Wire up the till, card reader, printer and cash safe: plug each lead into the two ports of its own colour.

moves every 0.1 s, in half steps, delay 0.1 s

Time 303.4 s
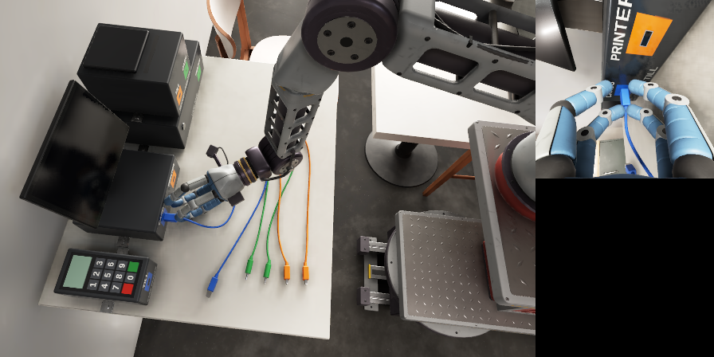C566 R461679314413520455511597523019t518477647i518513646m482509646r482493645e529574340

R484492504502504504500
R493494499502502504500
R497494499
R497494499501502502500
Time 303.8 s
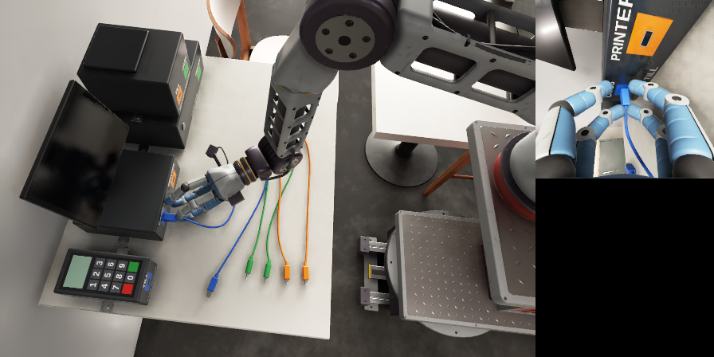C566 R461679314413520454511597523019t518477646i518513646m482509646r482493646e529574340

hold
hold
R493496504
R487496505501504502500
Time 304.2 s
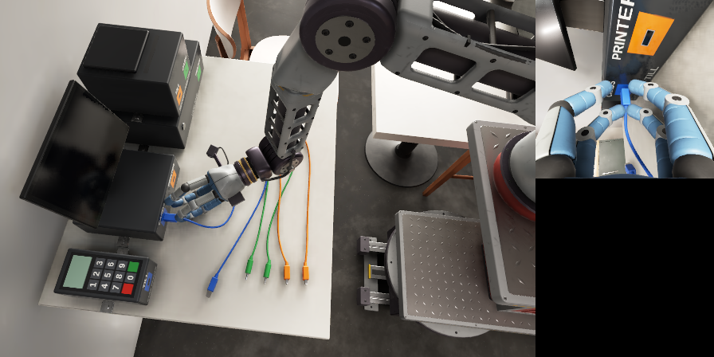C566 R461679314413520455510597523019t518477646i518513646m482509646r482493646e529574339

R483494506
R479494508501504502500
R474494511
R471492513502506504500
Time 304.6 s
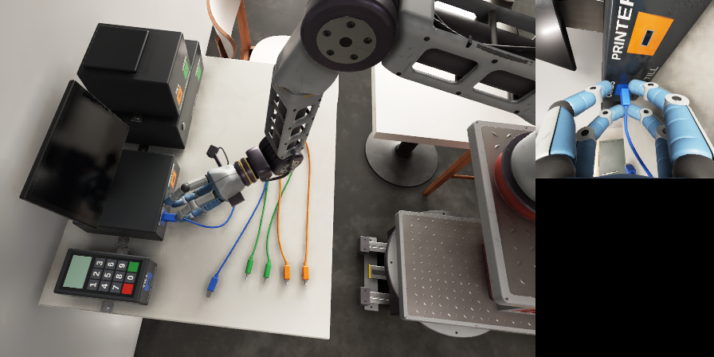C566 R461679314413520455511597523019t518477646i518513646m482509646r482493645e529574339

R465492515502508504500
R461492515
R455490518500510504500
R452490520
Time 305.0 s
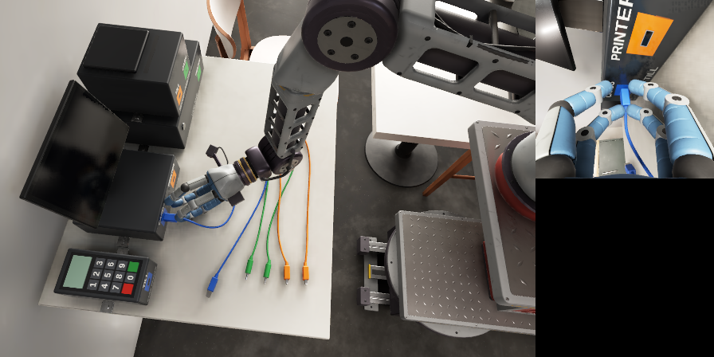C566 R461679314413521454511597523019t518477646i518513646m482509646r482493645e530574340

R450490516
R451492513
R452490515504512507500
R454490516
R468492512503508505500
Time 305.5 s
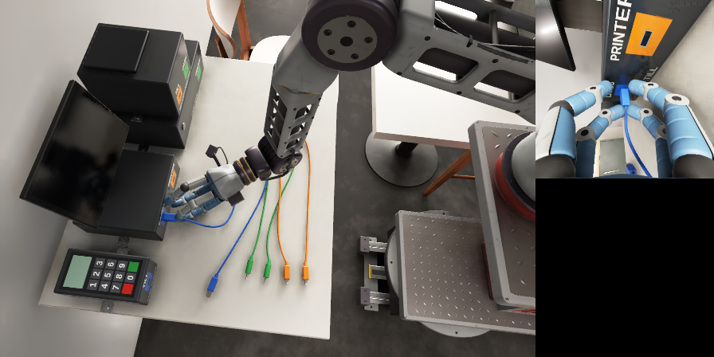C566 R461679314413521454511597523019t518477646i518513646m482509646r482493645e529574340

R484494504502504504500
R492494502502504504500t500500501
R497496499502504504500
R497496499
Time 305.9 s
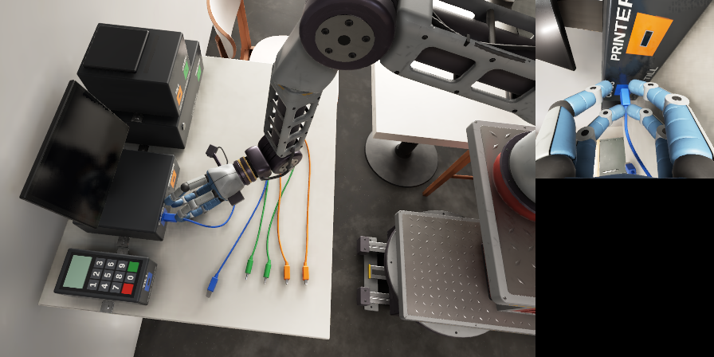C566 R461679314414520454511597523019t518477646i518513646m482509646r482493646e529574340

hold
hold
R496496502t500504500i500506500m500484490r500514491
R496494500500500500500m500512500r500484501
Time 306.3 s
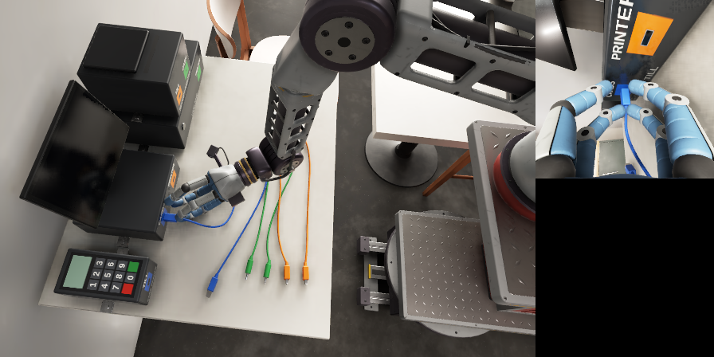C566 R461679314413520455510597523019t518477647i518513646m482509646r482493645e529574339

R496492500m500514500r500482501
R501494502i500502500m500514500r500479502
R512496505m500510500r500494501
R524494512r500503500
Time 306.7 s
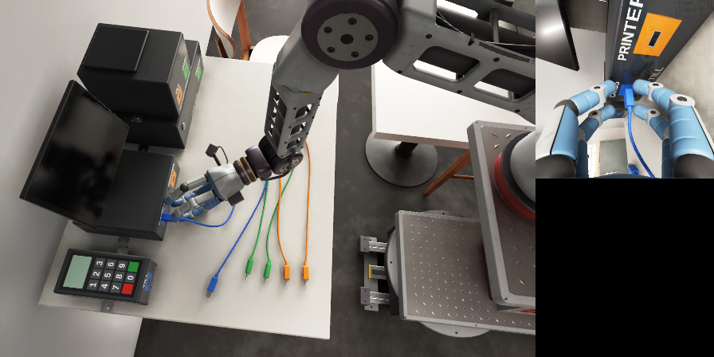C566 R461678314413520455510597523021t518481647i518518646m482520646r482476646e530573339

R542482521m500505501
R551466526m500500501r500504500
R545450522m500495501
R532446515m500493500
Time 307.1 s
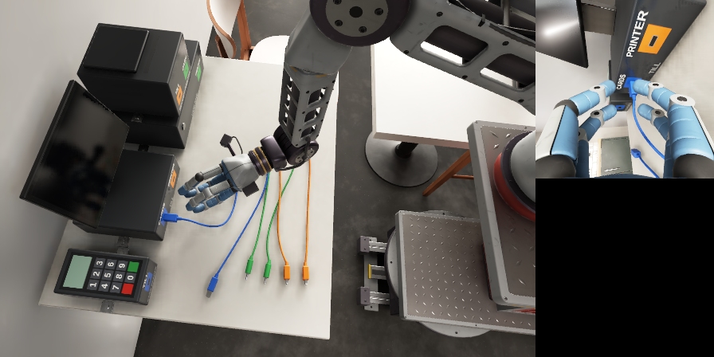C566 R470672318413520455510597523021t518481647i518518646m482525647r482481646e532568344

R516462510
hold
hold
hold
R501488497509490500500
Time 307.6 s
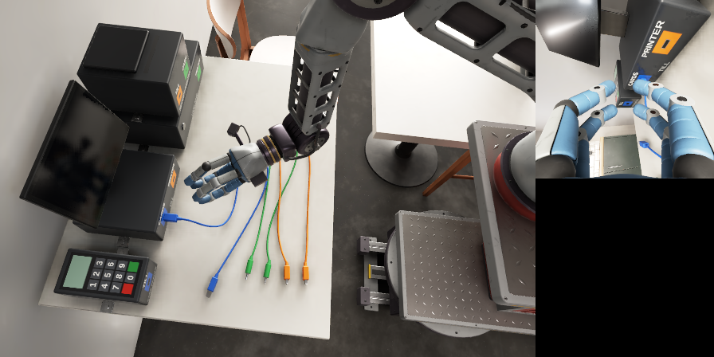C566 R473666320413520455510597523021t518481647i518518646m482519647r482481646e535560346

R503478496515478499500
R509476496520472499500
R513484494522470500500
R516488487523468502500
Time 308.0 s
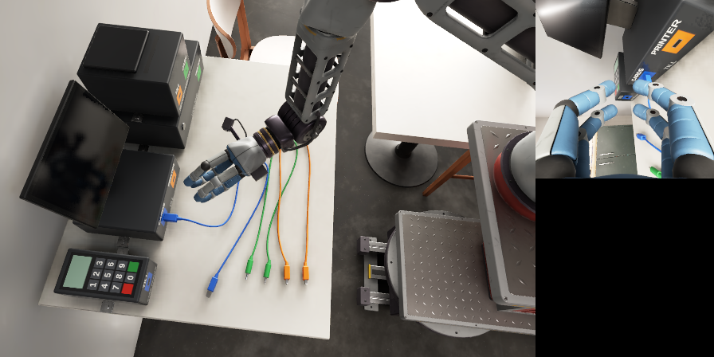C566 R474663319419525447507594533021t518481647i518518646m482519647r482481646e538555348

R518492487524468504500
R521496487524468504500
R522498487522468504500
R521498485521468505500
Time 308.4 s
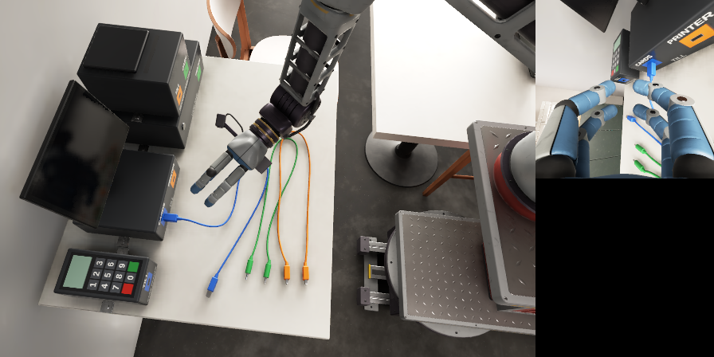C566 R478661316432534435495587549021t518481647i518518646m482519647r482481646e541549350

R523498484521470507500
R523500484522470509500
R523502484521468510500
R523500484519468511500
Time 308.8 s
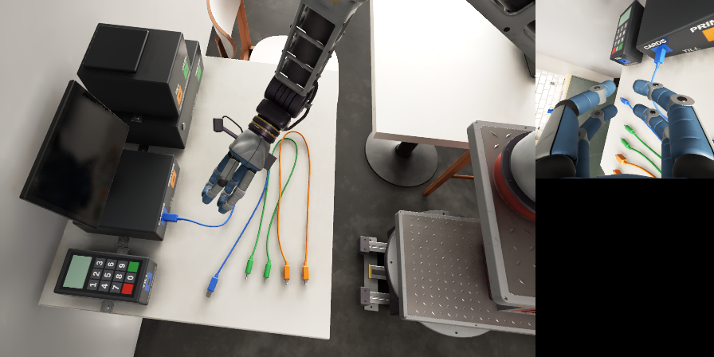C566 R483661312446542427479577560021t518481647i518518646m482519647r482481646e542545349

R523500484520468512500
R524500481520468512500
R523500484518468513500
R523500484517470516500
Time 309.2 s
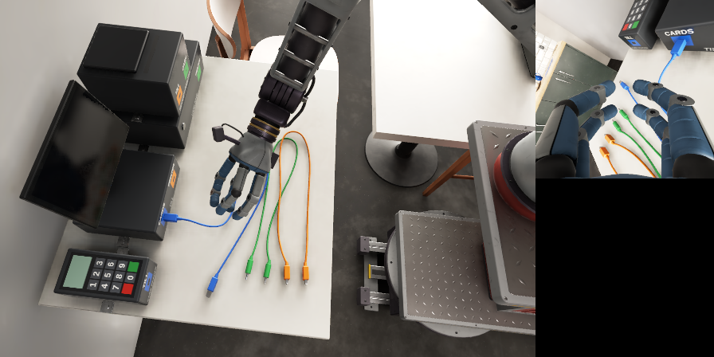C566 R489662308459548423458565563021t518481647i518518646m482519647r482481646e543542347

R523500484515470517500
R527502482515468517500
R528502484515468517500
R528502484513470518500
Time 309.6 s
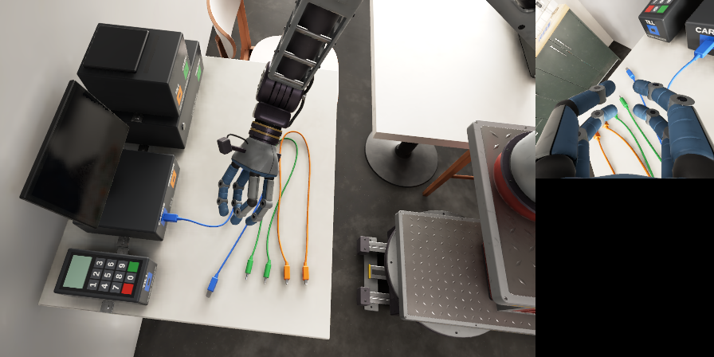C566 R494662305471554421437551558021t518481647i518518646m482519647r482481646e544540345

R528502484512470519500
R529502483513468521500
R531502482511468521500
R531504482508470521500
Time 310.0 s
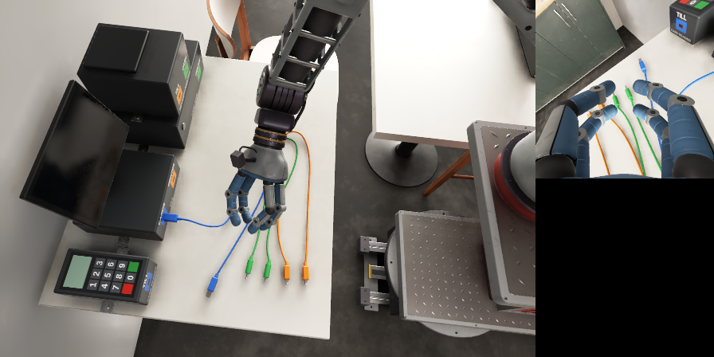C566 R501663301481558421419536546021t518481647i518518646m482519647r482481646e544538342

R534506483508470521500
R534506483506468521500
R536508482505468522500
R534514483505470522500
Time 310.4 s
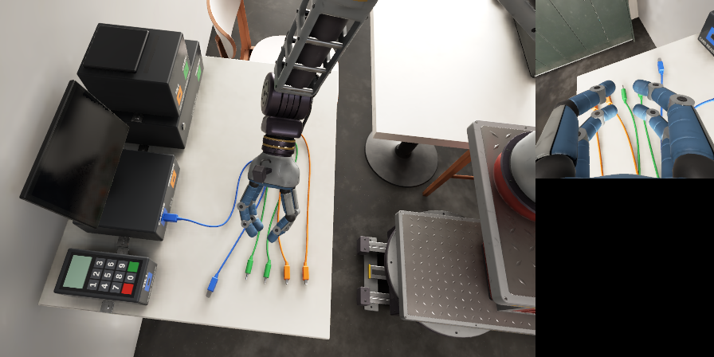C566 R508664298489560421406519528021t518481647i518518646m482519647r482481646e544537340

R533518481502472521500
R527526482502476517500
R523532484500482513500
R515536486500490509500
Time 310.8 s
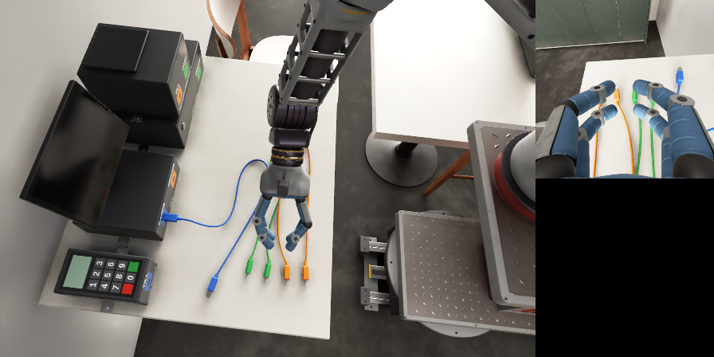C566 R515668294496561421400504508021t518481647i518518646m482519647r482481646e542539338

R509538487
R503524492
hold
R500500500
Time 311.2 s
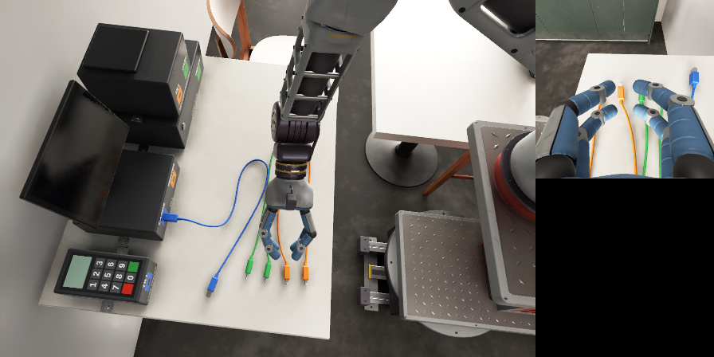C566 R517674291497560420400500504021t518481647i518518646m482519647r482481646e539545337

R500500500
R501502497
R504510485500498500500
R508520471500496500500
R509530469500496500500
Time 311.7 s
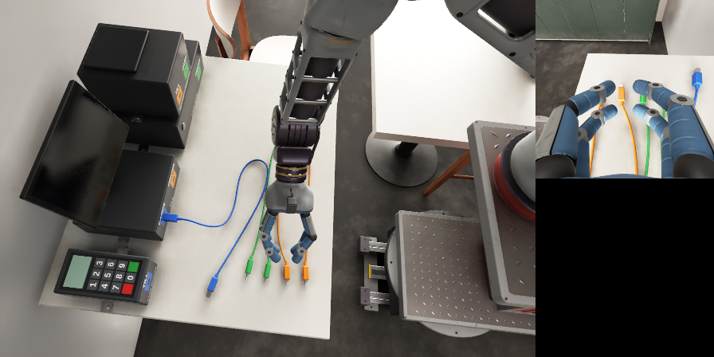C566 R518676289498561420400500503021t518481647i518518646m482519647r482481646e538545336

R506532477500496500500
R503528487
R503522496
R502512499
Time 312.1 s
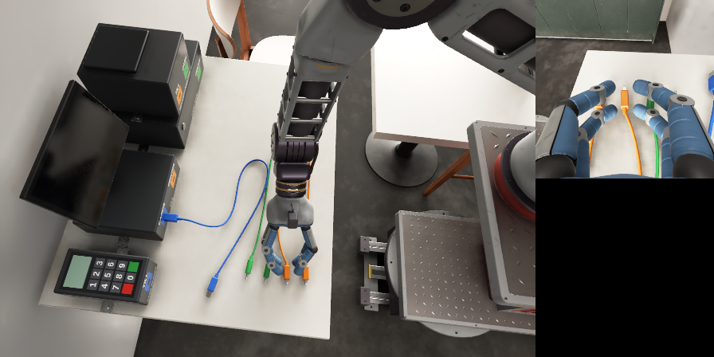C566 R519682285499560420400500501021t518481647i518518646m482519647r482481646e535551333

hold
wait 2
R500502500t500504500i500497500m500497500r500503500
R499504498t500506500i500495500m500495500r500504500
Rm500495500r500504500
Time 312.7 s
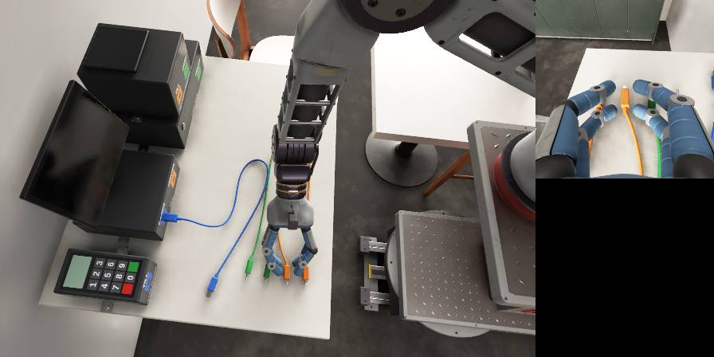C566 R519683285499561420400500501020t518482647i518518646m482518647r482482646e535552333

Rt500506500i500495500m500495500r500504500
Rt500506500i500495500m500495500r500504500
Rt500506500i500495500m500495500r500504500
Rt500506500i500495500m500495500r500504500
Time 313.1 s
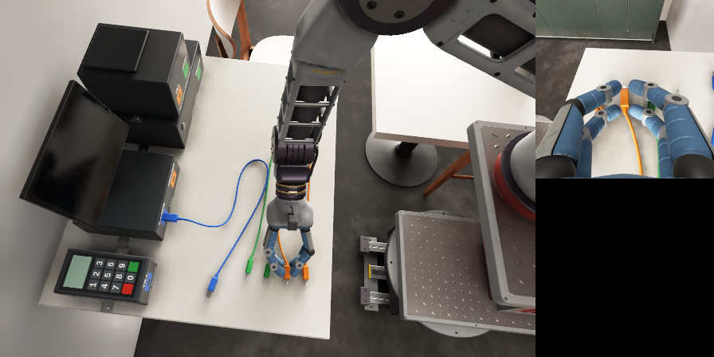C566 R519683285499561420400500501006t518490647i518512647m482513647r482487646e534553333

Ri500495500m500495500r500505500
Ri500495500m500494500r500505500
Rt500506497i500492497m500491496r500508497
Rt500509496i500488495m500487495r500512495
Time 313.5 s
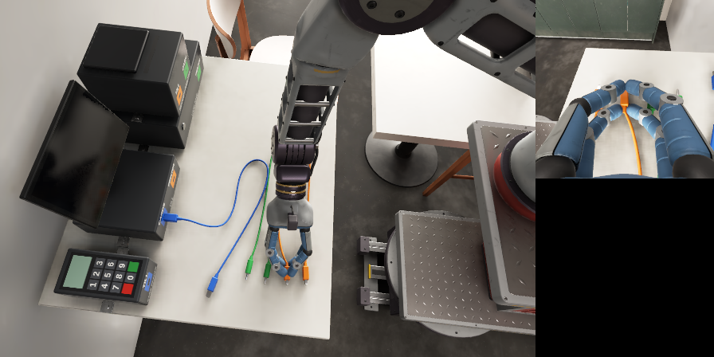C566 R519683285499561420400500501000t518494647i518508647m482510648r482490647e534553333

R500500500t500510496i500487494m500486494r500513494
R500494500t500511495i500487493m500486493r500514493
R500488500t500511495i500485493m500485493r500515493
R500478500t500512494i500484492m500483492r500517492
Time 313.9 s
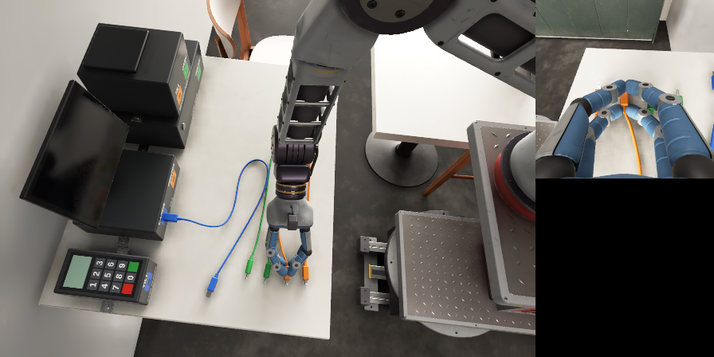C566 R519683285499561420400500501000t518496647i518507647m482508647r482490647e535552333

R500470500i500483491m500482491r500518491
R500462500t500513493i500481490m500481490r500519490
R500462500t500514493i500480490m500480490r500520490
R500476500t500515492i500479489m500479489r500522489
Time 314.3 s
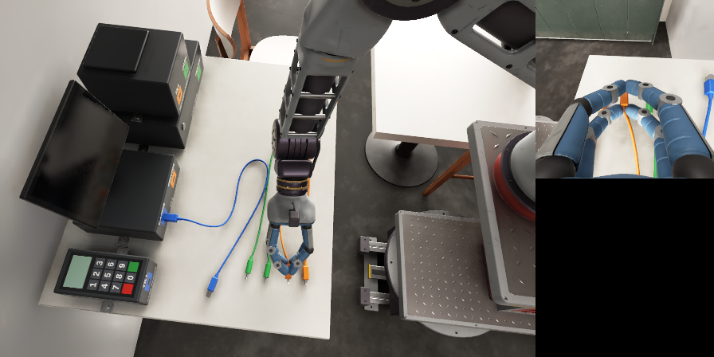C566 R519677285499561420400500501000t518496647i518507647m482508647r482490647e537547332

R500492500i500478488m500478488r500523488
Rt500516491i500477487m500477487r500524487
Rt500517490i500476486m500475486r500525486
Rt500502497i500496497
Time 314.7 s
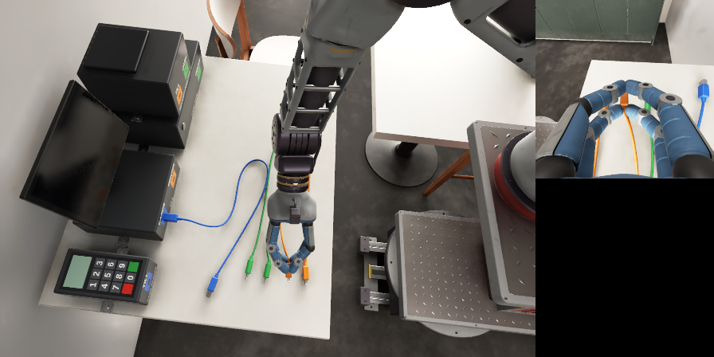C566 R519674285499561420400500501000t518497647i518507647m482507646r482491647e538544332

Rt500480500i500506500
hold
hold
hold
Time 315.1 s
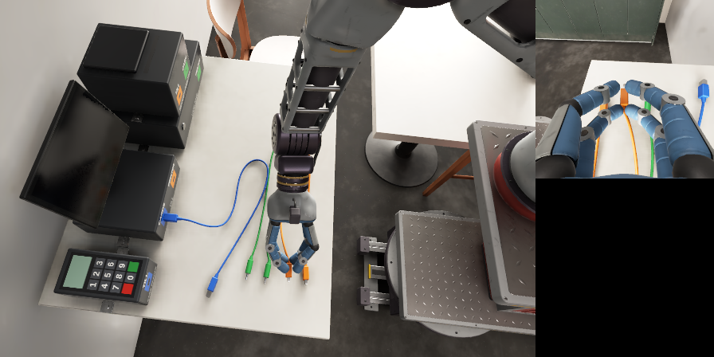C566 R519674285499561420400500501012t518482646i518510646m482507646r482491647e538544332

hold
hold
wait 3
R496490502502510490500
R490480507502518481500
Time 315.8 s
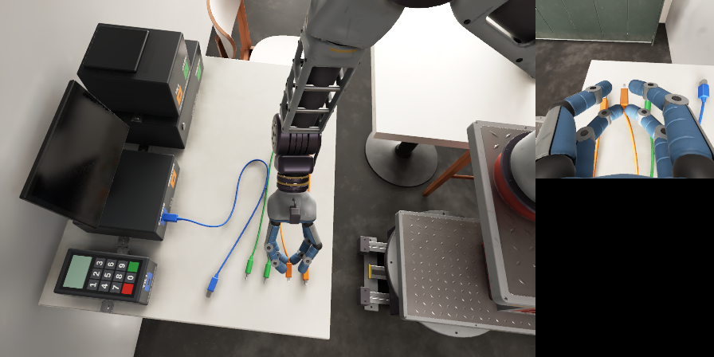C566 R519674285499561420400501501020t518477646i518513647m482507646r482491647e538544332

R484478513502524477500
R479484517501528475500
R477488521499530476500
R474492524498530474500
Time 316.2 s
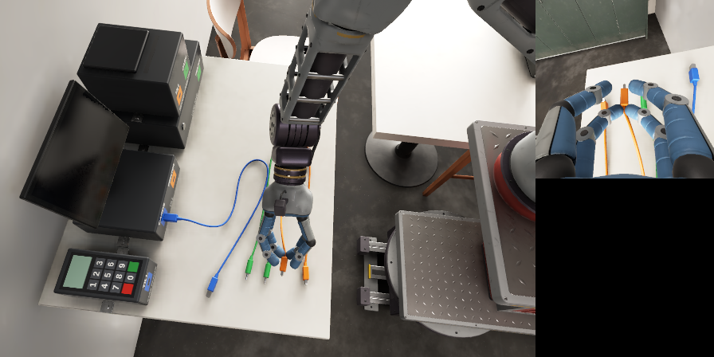C566 R515670288495562421404518520020t518477646i518513647m482507646r482491647e541540333

R475494526496530475500
R475494526495528476500
R474496529495528476500
R472498530495530476500
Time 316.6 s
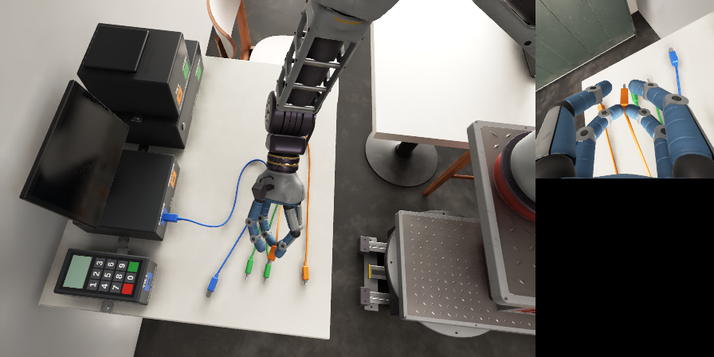C566 R510668293490561421415536538020t518477646i518513647m482507646r482491647e542540336

R474500529493530477500
R474500529491530478500
R477500530488530477500
R478500527487530478500
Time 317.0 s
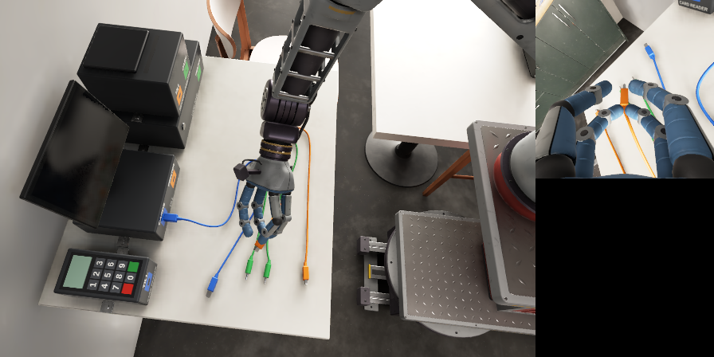C566 R504668299483558421433552552020t518477646i518513647m482507646r482491647e542542341

R479500529487530479500
R479500529487530479500
R480500528486530480500
R480502528484530481500
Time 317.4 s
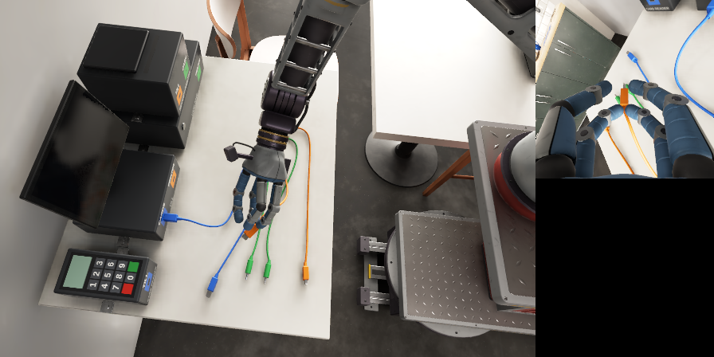C566 R499668305475554420454567559020t518477646i518513647m482507646r482491647e542544346

R480502528485530483500
R480502528483530484500
R481502525483530484500
R482502527481530485500
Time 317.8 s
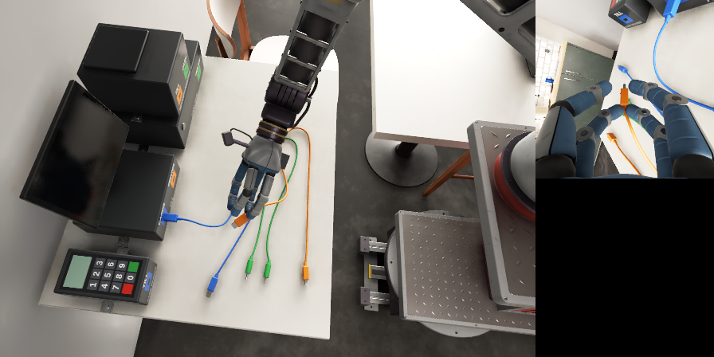C566 R495668311464548420477578558020t518477646i518513647m482507646r482491647e542548351

R484500526482530487500
R484502526480530488500
R484502526479530488500
R483502529479530488500
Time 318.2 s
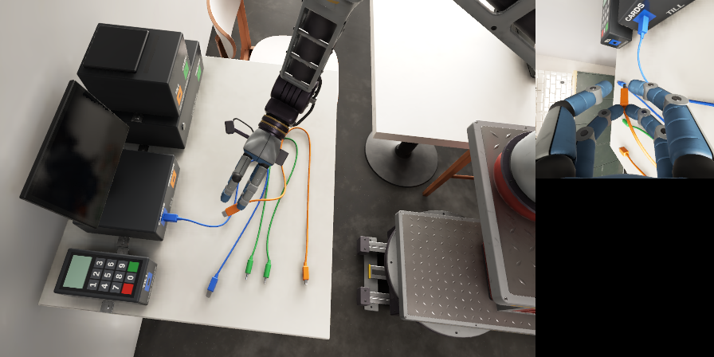C566 R491668317451541423497587549020t518477646i518513647m482507646r482491647e542551356

R483502529479532490500
R483502529479532490500
R482502527478530491500
R482502527479530493500
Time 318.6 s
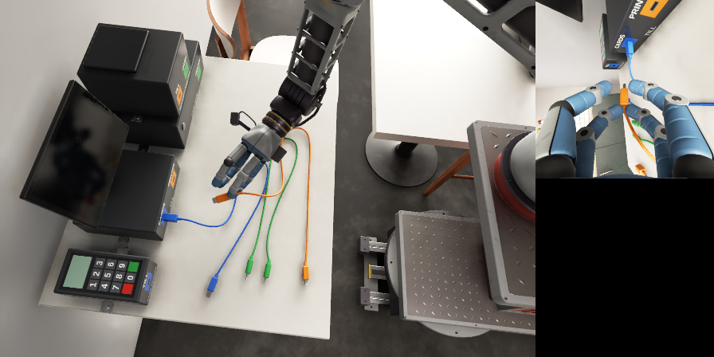C566 R486668323437534430513593533020t518477646i518513647m482507646r482491647e542555359

R480506528477532494500
R479506526478532496500
R477508525479532497500
R476510523479530497500
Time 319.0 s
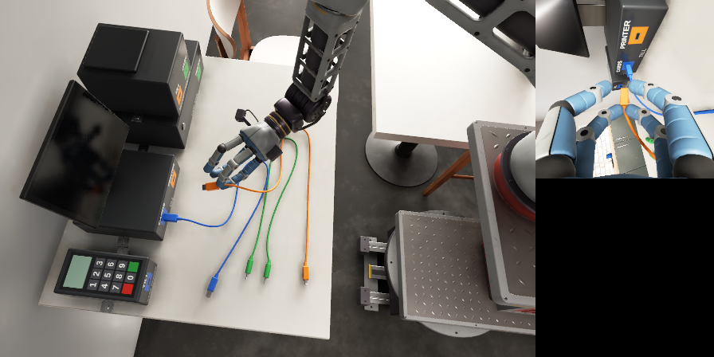C566 R482669329424526441523597513020t518477646i518513647m482507646r482491647e541559361

R475514522481526498500
R473518518486520498500
R471522513
R470524511498504501500
